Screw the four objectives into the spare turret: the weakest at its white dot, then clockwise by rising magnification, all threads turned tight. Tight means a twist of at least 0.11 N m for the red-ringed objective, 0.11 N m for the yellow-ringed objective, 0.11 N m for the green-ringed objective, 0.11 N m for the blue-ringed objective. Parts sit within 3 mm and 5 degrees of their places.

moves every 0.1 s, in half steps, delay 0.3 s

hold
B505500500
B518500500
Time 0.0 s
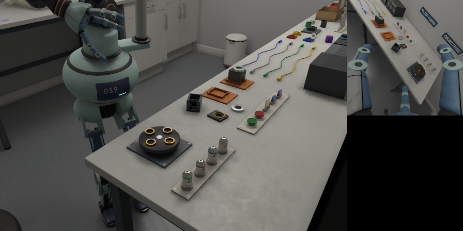C532 R453564475588547493493498400142t500418647i571541647m429541647e428470529

B533500499
B540500499
B536500499
B523500500
hold
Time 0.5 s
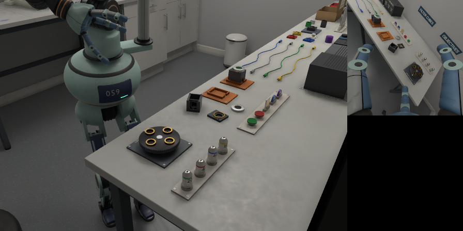C532 R457564467588547492492498400142t500418647i571541647m429541647e431470523

hold
hold
hold
hold
hold
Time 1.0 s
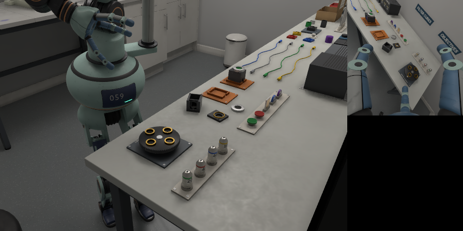C532 R461564460588547493493498400142t500418647i571541647m429541647e437470513

hold
R512502486495496507500t500505500i495497500m505497500
R527506467488492514500t500512500i490494500m510494500
R539512453483486519500i490494500m510494500
R543514444482484523500t500510499i491495499m509495499
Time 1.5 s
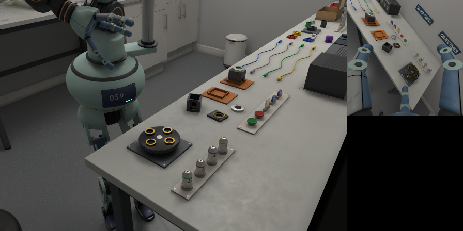C532 R461564460588548493493498400142t500418647i571541647m429541647e436470514

R548516437480484526500t500507500i491495500m509495500
R550516437478486526500t500506500i490495500m510495500
R552520437478484526500t500505500i490494500m510494500
R552522437478484526500t500506500i490494500m510494500
R550524437478484524500t500507500i490494500m510494500
